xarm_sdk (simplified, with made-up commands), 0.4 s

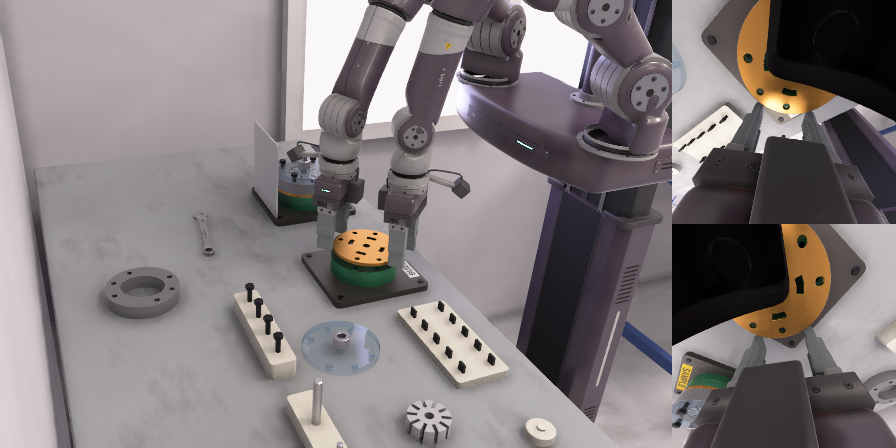R 485 -6 916, 2 -2 -100, 72 70 0, 57. L 393 88 915, -2 2 -100, -71 -70 -1, 57. Base. Camera 956 986 1527, -38 -79 -47, -91 41 6
right.set_servo_cartesian([485.3, -5.6, 916.1, -179.8, 1.5, 134.4])
right.set_gripper_position(514)
left.set_servo_cartesian([393.4, 88.3, 915.2, -179.7, 1.6, -45.6])
left.set_gripper_position(514)
base.move(0.0, 0.0, 0.0)

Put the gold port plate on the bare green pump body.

right.set_servo_cartesian([483.0, 0.3, 912.3, -179.9, 0.3, 134.4])
right.set_gripper_position(506)
left.set_servo_cartesian([403.3, 84.9, 914.5, -179.3, -0.2, -46.0])
left.set_gripper_position(506)
base.move(0.1, 0.0, 0.0)
